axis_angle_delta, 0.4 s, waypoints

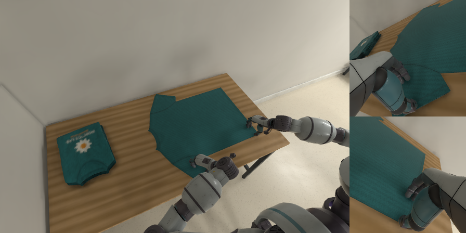R 633 -241 23, 0 -1 -100, 100 6 0, 51, tips 21 22 153, 30 94 155, 6 94 154. L 504 215 28, 1 0 -100, -81 -59 -1, 55, tips 21 -20 153, 30 -96 155, 6 -96 155. Base. Camera 198 529 1080, 55 -22 -81, -34 -94 3

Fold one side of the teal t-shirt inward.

right position: 0.0 0.0 -0.6; gripper: 5.2; thumb: 0.0 0.0 0.0; index: 0.0 0.0 0.0; middle: 0.0 0.0 0.0
left position: 0.0 0.0 -0.6; gripper: 5.5; thumb: 0.0 0.0 0.0; index: 0.0 0.0 0.0; middle: 0.0 0.0 0.0
